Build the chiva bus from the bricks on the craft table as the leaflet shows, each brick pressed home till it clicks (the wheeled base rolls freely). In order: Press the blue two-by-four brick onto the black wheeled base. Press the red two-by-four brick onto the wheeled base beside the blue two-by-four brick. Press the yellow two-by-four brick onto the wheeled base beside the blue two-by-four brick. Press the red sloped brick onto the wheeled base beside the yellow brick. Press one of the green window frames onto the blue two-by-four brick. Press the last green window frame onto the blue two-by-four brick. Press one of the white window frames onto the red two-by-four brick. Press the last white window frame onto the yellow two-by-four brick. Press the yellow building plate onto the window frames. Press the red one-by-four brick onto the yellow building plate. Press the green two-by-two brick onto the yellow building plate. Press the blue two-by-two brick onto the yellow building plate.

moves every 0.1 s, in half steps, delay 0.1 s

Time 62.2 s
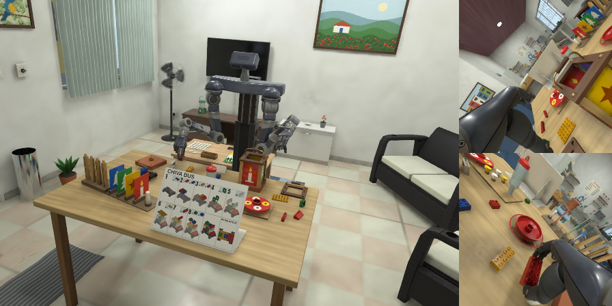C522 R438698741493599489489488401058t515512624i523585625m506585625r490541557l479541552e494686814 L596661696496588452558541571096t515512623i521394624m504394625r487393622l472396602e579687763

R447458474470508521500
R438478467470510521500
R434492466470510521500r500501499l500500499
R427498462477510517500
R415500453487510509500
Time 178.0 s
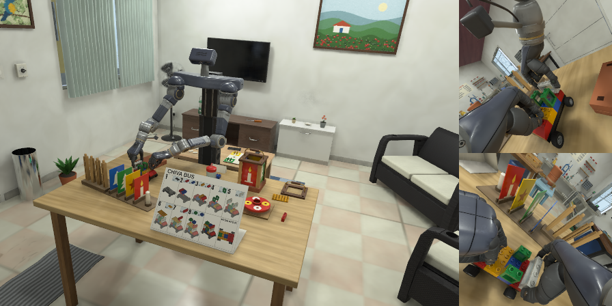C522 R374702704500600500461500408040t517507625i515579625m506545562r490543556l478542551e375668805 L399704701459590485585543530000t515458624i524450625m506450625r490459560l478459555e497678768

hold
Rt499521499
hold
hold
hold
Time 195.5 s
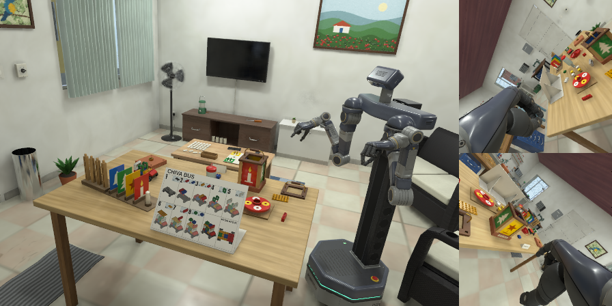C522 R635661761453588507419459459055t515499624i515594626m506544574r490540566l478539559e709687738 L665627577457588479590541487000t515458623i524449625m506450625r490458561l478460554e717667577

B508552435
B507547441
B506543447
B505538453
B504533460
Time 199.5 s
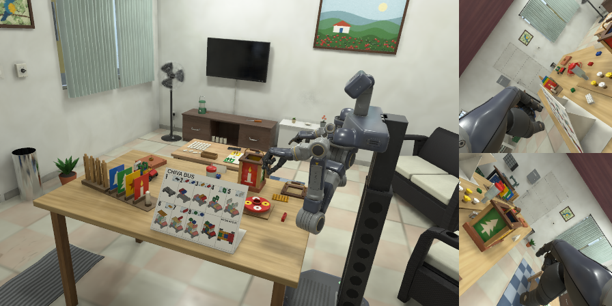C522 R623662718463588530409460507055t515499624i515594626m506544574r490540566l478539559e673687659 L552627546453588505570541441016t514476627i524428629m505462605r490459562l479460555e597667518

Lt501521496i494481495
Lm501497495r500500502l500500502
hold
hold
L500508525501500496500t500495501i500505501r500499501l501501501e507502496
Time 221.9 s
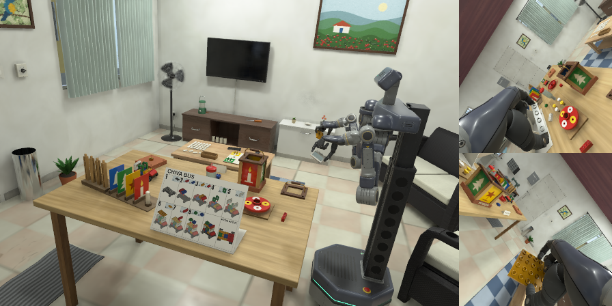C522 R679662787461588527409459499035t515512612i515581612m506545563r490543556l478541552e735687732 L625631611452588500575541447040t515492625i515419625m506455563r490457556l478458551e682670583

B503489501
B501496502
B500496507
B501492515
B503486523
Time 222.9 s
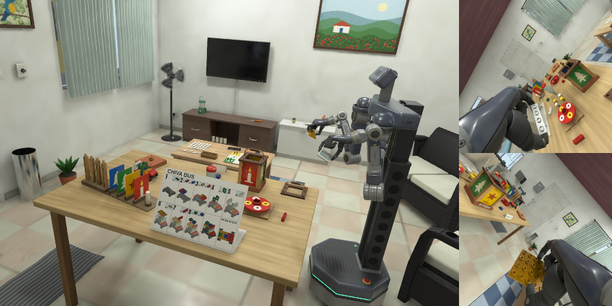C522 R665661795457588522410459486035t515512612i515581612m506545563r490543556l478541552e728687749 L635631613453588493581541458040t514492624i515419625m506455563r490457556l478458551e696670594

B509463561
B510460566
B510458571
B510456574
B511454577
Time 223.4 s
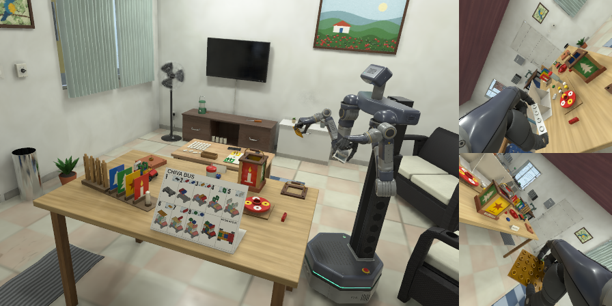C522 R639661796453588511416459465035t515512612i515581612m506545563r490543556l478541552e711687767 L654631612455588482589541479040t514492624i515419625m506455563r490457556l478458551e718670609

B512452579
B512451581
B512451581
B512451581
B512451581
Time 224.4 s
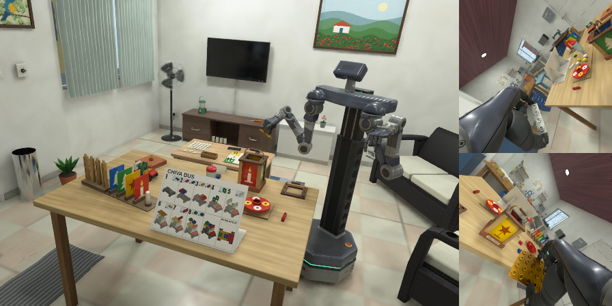C522 R579662771456588482451459423035t515512612i515581612m506545563r490543556l478541552e655687789 L697631630474588460585541534040t514492624i515419625m506455563r490457556l478458551e751670664

B508463562
B507466557
B507469550
B506473544
B505478537
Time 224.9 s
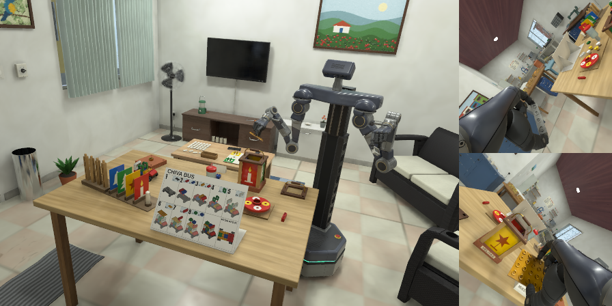C522 R562662754461588472470459414035t515512612i515581612m506545563r490543556l478541552e631687788 L710631643484588455575541552040t514492624i515419625m506455563r490457556l478458551e754670688

B504482530
B502486523
B501491516
B501495508
B501497501
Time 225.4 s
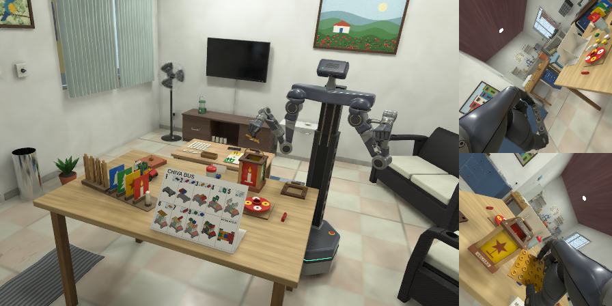C522 R555662744464588468480459411035t515512612i515581612m506545563r490543556l478541552e621687786 L714631650489588453569541560040t514492624i515419625m506455563r490457556l478458551e754670700

B502494499
B504487499
B506480499
B508473500
B510465500
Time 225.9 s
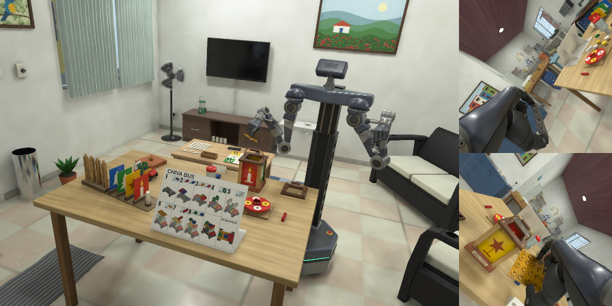C522 R552661744464588469480460411035t515512612i515581612m506545563r490543556l478541552e616687787 L710632649488588454569541560040t514492624i515419625m506455563r490457556l478458551e749670700

Lt502478498 B511459498
B512456496
B513453495
B513450494
B514446494
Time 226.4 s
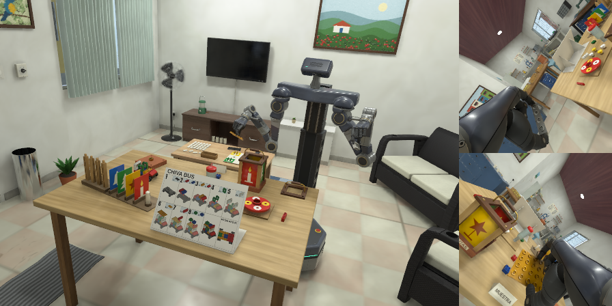C522 R527661753464588468479459411035t515512612i515581612m506545563r490543556l478541552e593687793 L685631658489587453569541560040t515492625i515419625m506455563r490457556l478458551e726669706

B516442494
B517438495
B518436495
B519434495
B520432495
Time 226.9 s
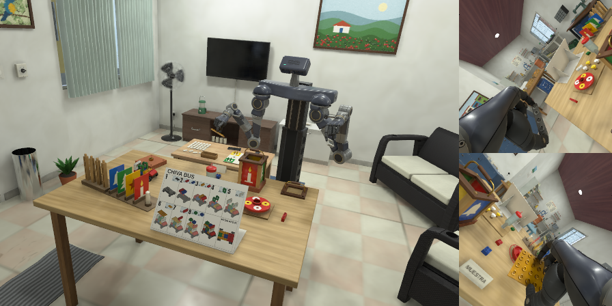C522 R493661764463588469477459412035t515512612i515581612m506545563r490543556l478541552e560687803 L650631666488588454570541558040t515492625i515419625m506455563r490457556l478458551e692670714

B520432495
B520432495
B521433496
B521434497
B521436497
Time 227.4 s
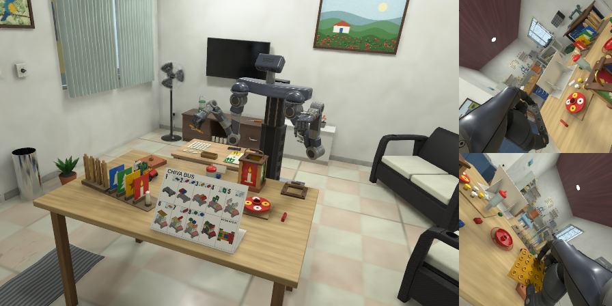C522 R456661778463588470476459412035t515512612i515581612m506545563r490543556l478541552e523687816 L610631677486588454571541557040t515492625i515419625m506455563r490457556l478458551e652670724

B520438496
B519442496
B517446497
B516450497
B514454497
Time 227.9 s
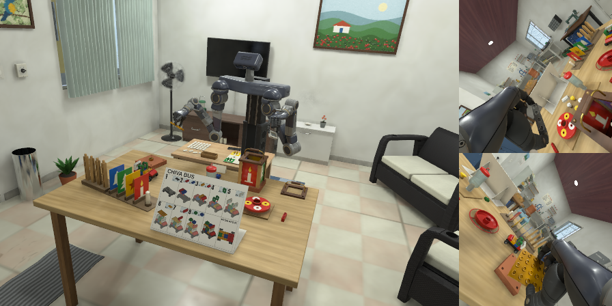C522 R421662789463588470474459412035t515512612i515581612m506545563r490543556l478541552e490687827 L574631686486588454572541556040t515492625i515419625m506455563r490457556l478458551e617670733

B512458497
B510464497
B509470498
B507476498
B505482499
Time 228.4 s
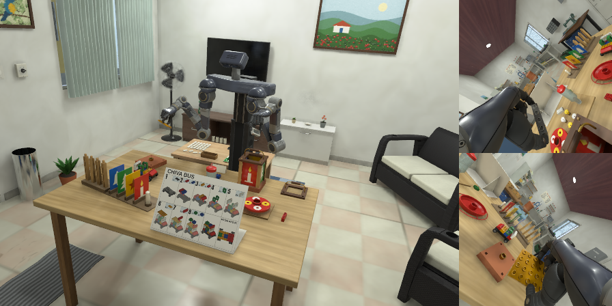C522 R399662798462588471473459413035t515512612i515581612m506545563r490543556l478541552e468687835 L551631693486588454573541555040t515492625i515419625m506455563r490457556l478458551e595670740

B504489499
B502495500
B505494499
B514486498
B526476497
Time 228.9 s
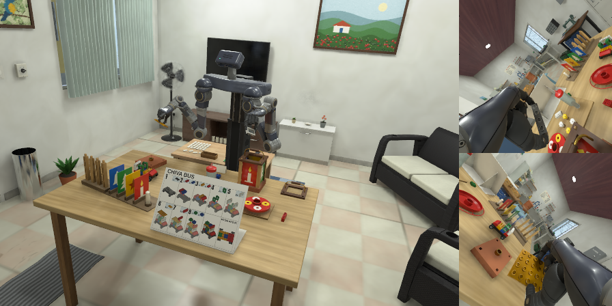C522 R394661800462588471473459413035t515512612i515581612m506545563r490543556l478541552e462687837 L545631694485588454573541555040t515492625i515419625m506455563r490457556l478458551e588670741

B535468496
B539463495
B538463495
B533469496
B523478498
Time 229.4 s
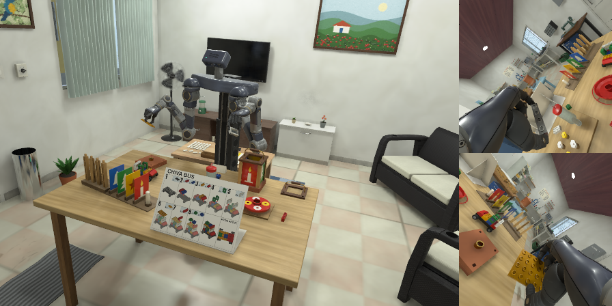C522 R367662797462588472471460413035t515512612i515581612m506545563r490543556l478541552e437687833 L517631689485588455574540554040t515492625i515419625m506455563r490457556l478458551e562670735

B511489499
hold
hold
hold
hold
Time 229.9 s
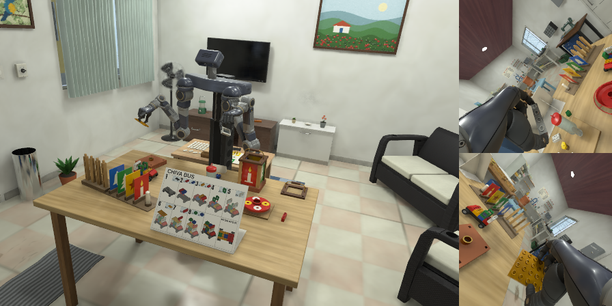C522 R360661797461588471471459413035t515512612i515581612m506545563r490543556l478541552e429687832 L510631688484588455574541553040t515492625i515419625m506455563r490457556l478458551e553670734

hold
hold
hold
hold
hold
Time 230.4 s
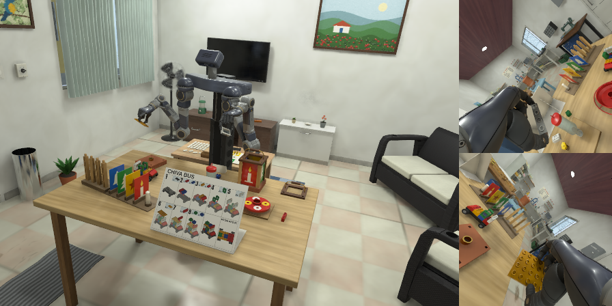C522 R360662796462588472471459413035t515512612i515581612m506545563r490543556l478541552e429687832 L509631687484588455574541553040t515492625i515419625m506455563r490457556l478458551e553670733

L497502503
L481518508503498503500
L463538515507496504500
L445556519511496505500
L434568524514494508500
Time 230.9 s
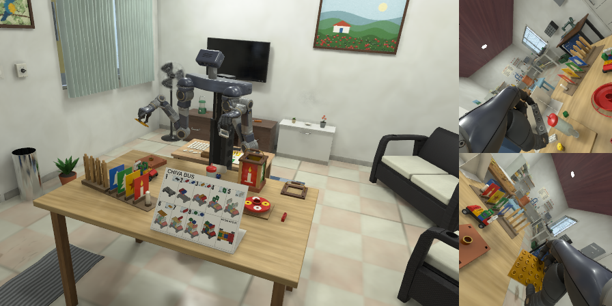C522 R360661796461588472471459413035t515512612i515581612m506545563r490543556l478541552e429687832 L505636689484589457573540556040t515492625i515419625m506455563r490457556l478458551e549674736

L429572527514492508500
L429572527513494507500
L427570524510494509500
L427570520510492509500
L423564511510492509500
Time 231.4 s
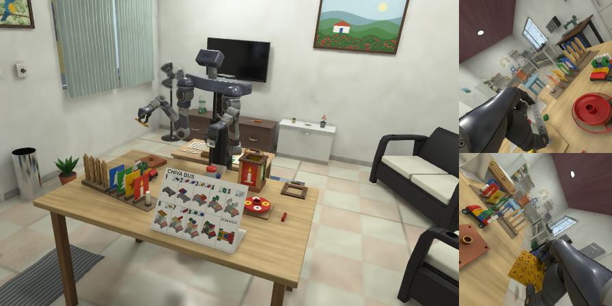C522 R360661796461588472471459413035t515512612i515581612m506545563r490543556l478541552e429687832 L485656696479592468566538565040t515492625i515419625m506455563r490457556l478458551e525687759

L415558500510492509500
L410546487508494510500
L408534474508494510500
L407524461510492509500
L406518455510492509500e556494358
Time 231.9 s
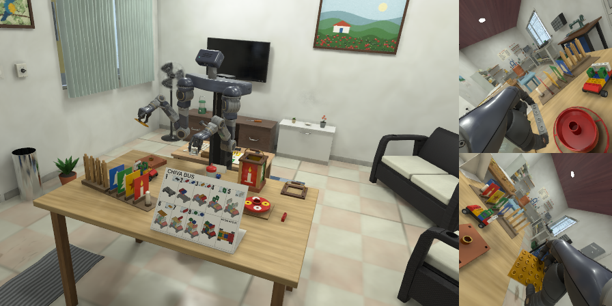C522 R360662797461588472471459413035t515512612i515581612m506545563r490543556l478541552e429687832 L460670695473593475559537572040t515492625i515419625m506455563r490457556l478458551e518687772

L407514453512492509500e537478351
L407512453514492508500e506468361
L406510450516492508500e477460374
L406510450519492507500e461456388
L407516451521492506500
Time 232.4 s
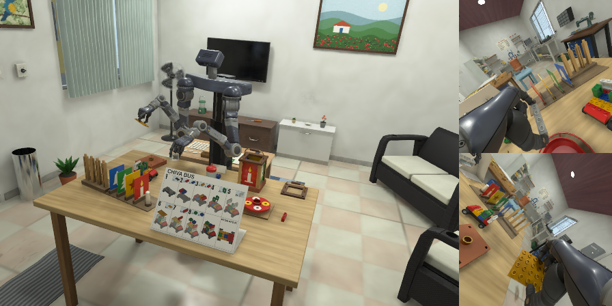C522 R360662796461588472471459413035t515512612i515581612m506545563r490543556l478541552e429687832 L433676684469594485552530580040t515492625i515419625m506455563r490457556l478458551e523681735

L411526452523494506500
L424548457525494507500
L443570464528492505500
L469588475526492505500
L490594485523494506500e494504507
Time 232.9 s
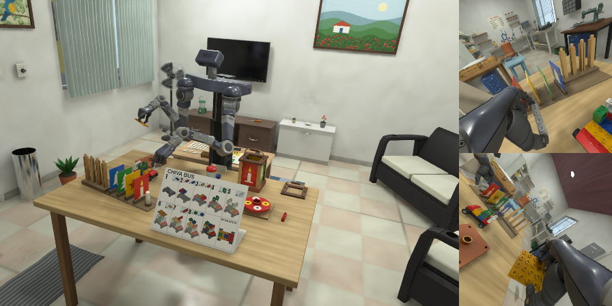C522 R360662796461588472471459413035t515512612i515581612m506545563r490543556l478541552e429687832 L410689674467594505547512588040t515492625i515419625m506455563r490457556l478458551e509672720

L498584491519494505500e500504508
L504564493514494504500e500504506
L503540497
L502520499
L502506501
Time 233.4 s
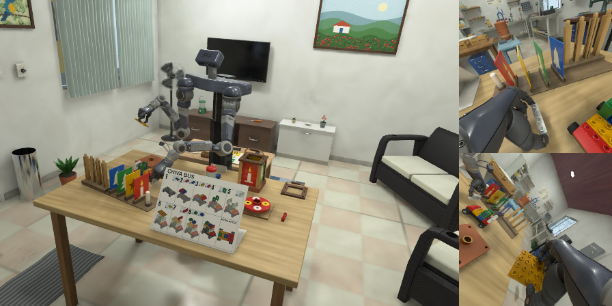C522 R360662796461588472471459413035t515512612i515581612m506545563r490543556l478541552e429687832 L408709672464591518543499590040t515492625i515419625m506455563r490457556l478458551e509673722

hold
hold
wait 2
L502498499
hold
hold
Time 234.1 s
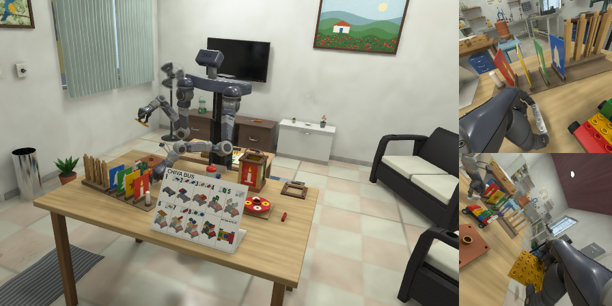C522 R360662796461588472471459413035t515512612i515581612m506545563r490543556l478541552e429687832 L409710672464591518543500590040t515492625i515419625m506455563r490457556l478458551e509674722

hold
L503506503500502500500
L503512505498504499500
L503516505
L501514502
L502512501
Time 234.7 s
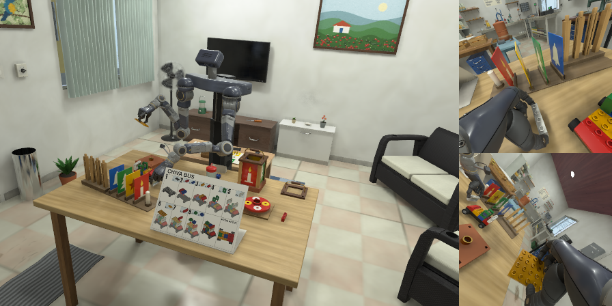C522 R360662796461588472471459413035t515512612i515581612m506545563r490543556l478541552e429687832 L409713672464592518544500590040t515492625i515419625m506455563r490457556l478458551e509674723

L502510501
hold
hold
Rt499515497i502486497m500500499l500501499 Lt501483498i502516498
Lt500494500i500505500
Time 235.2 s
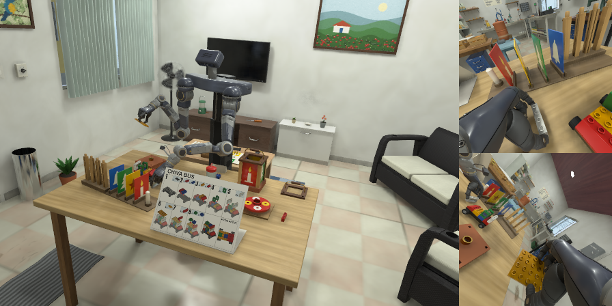C522 R360661796461588472471459413035t515512612i515581612m506545563r490543556l478541552e429687832 L409715672464592518544500590040t515492625i515419625m506455563r490457556l478458551e509674723

Lt500501500i500499500
Lt500502500i500498500
Lt500503500i500497500
Lt500504500i500496500
Lt500510500i500488500m500501505r500502504l501502502
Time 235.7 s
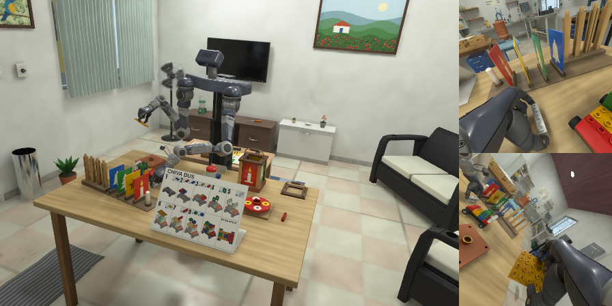C522 R360662796461588472471459413035t513512612i516581612m506545562r490543556l478542551e429687832 L409715672464592518544500590044t515495624i515416625m506455563r490457556l478458551e509675723

Lt500507500m500502507r500501503l500501503
Rt502514497 Lt500504500i500493500m500501509r500502507l501502506
Lm500500506r500500504l500501504
Lm500499504r500501503
Lr500500502l500500502
